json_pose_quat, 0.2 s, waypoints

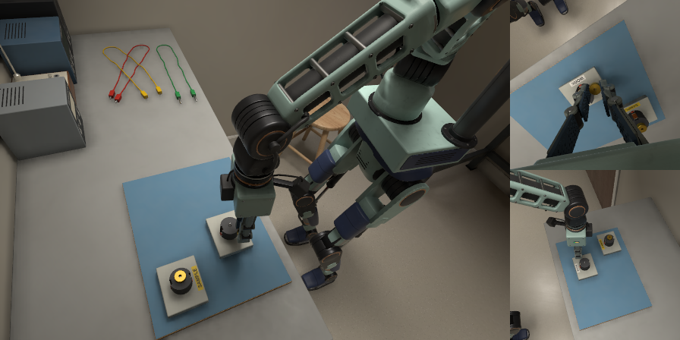R 519 239 96, 0 1 -100, 13 99 1, 21. Camera 642 518 645, -26 -59 -76, -96 27 12
{"arm": {"position": [0.519, 0.239, 0.096], "rotation": [0.001, -0.063, -0.998, -0.003], "gripper": 0.021}}

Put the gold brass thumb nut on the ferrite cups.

{"arm": {"position": [0.534, 0.212, 0.098], "rotation": [0.001, -0.005, -1.000, -0.003], "gripper": 0.015}}
